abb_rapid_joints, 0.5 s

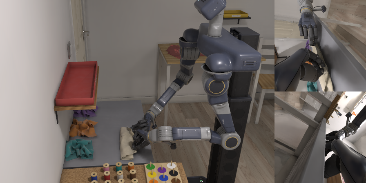R joints 96 35 -142 86 -10 31 -55, 413 -48 35, 94 31 -11, -31 95 4, 21, tips 15 29 124, 24 65 125, 6 65 125, -10 41 66, -22 39 60. L joints -10 -15 11 108 49 -60 -116, 412 105 31, 67 -3 -75, -1 100 -4, 0, tips 16 -46 122, 24 -57 125, 6 -51 123, -10 -43 56, -22 -42 51. Torso joints 580. Base. Camera 508 1289 942, -8 -89 -44, -100 9 0
T_ROB_R: MoveAbsJ [96.0,35.0,-141.7,86.1,-10.0,31.4,-55.1], vmax, fine, tool0;
T_ROB_R: g_MoveTo 20.7;
T_ROB_R: Set_thumb [14.9,29.2,124.1];
T_ROB_R: Set_index [23.8,64.8,125.1];
T_ROB_R: Set_middle [6.2,64.9,125.2];
T_ROB_R: Set_ring [-9.8,40.6,65.5];
T_ROB_R: Set_little [-21.6,39.1,59.8];
T_ROB_L: MoveAbsJ [-10.1,-14.8,11.1,107.6,49.1,-60.0,-115.8], vmax, fine, tool0;
T_ROB_L: g_MoveTo 0.0;
T_ROB_L: Set_thumb [15.6,-46.2,121.9];
T_ROB_L: Set_index [24.3,-56.8,125.0];
T_ROB_L: Set_middle [5.6,-51.1,122.7];
T_ROB_L: Set_ring [-9.8,-42.9,55.6];
T_ROB_L: Set_little [-21.7,-41.7,51.0];
Set_torso [580.0];
Set_base [0.0,0.0,0.0];

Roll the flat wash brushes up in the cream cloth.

T_ROB_R: MoveAbsJ [96.1,38.4,-143.5,90.0,-9.2,27.9,-53.1], vmax, fine, tool0;
T_ROB_R: g_MoveTo 29.8;
T_ROB_R: Set_thumb [14.8,24.1,124.1];
T_ROB_R: Set_index [23.8,69.8,125.1];
T_ROB_R: Set_middle [6.2,69.9,125.2];
T_ROB_R: Set_ring [-9.8,39.8,65.8];
T_ROB_R: Set_little [-21.2,39.0,59.1];
T_ROB_L: MoveAbsJ [-10.0,-15.5,11.2,107.1,49.9,-59.4,-117.0], vmax, fine, tool0;
T_ROB_L: Set_thumb [16.9,-59.4,116.0];
T_ROB_L: Set_index [21.9,-47.5,121.8];
T_ROB_L: Set_middle [5.4,-46.9,120.5];
T_ROB_L: Set_ring [-10.2,-42.6,55.7];
T_ROB_L: Set_little [-21.0,-40.9,51.6];
